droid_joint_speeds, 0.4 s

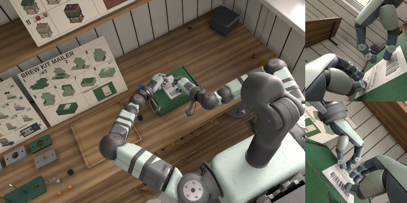R joints 80 28 76 116 -17 72 -98, 548 18 943, 60 17 -78, 76 19 62, 12, tips 13 28 104, 17 53 105, 3 53 106, -10 53 102. L joints 102 38 47 88 -23 -13 -83, 599 52 943, 31 -54 -78, -37 69 -62, 5, tips 13 -31 104, 18 -49 106, 4 -49 105, -11 -49 103. Torso joints 696. Base. Camera -107 309 2030, 50 -13 -85, -44 -89 -13

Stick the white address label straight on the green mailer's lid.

[-0.05, 0.12, 0.21, 0.33, 0.06, 0.22, -0.13, 0.71, -0.001, -0.009, 0.001, 0.000, 0.004, 0.000, 0.000, 0.002, 0.000, 0.000, 0.002, 0.000, 0.21, 0.14, -0.04, 0.14, 0.08, -0.06, 0.05, 0.74, 0.000, 0.003, 0.000, 0.000, -0.004, 0.000, 0.000, 0.000, 0.000, 0.000, -0.004, 0.000, 0.000, 0.000, 0.000, 0.000]
